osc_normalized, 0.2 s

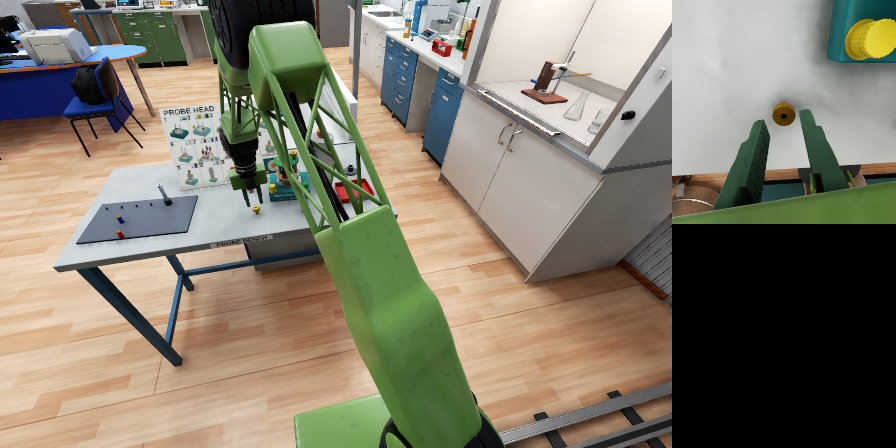R 835 280 45, 0 0 -100, 16 -99 0, 33. Base. Camera 20 176 679, 71 -16 -69, -22 -97 0

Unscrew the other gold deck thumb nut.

[0.010, -0.013, 0.272, 0.000, 0.000, -0.062, 0.37, 0.000, 0.000, 0.000]
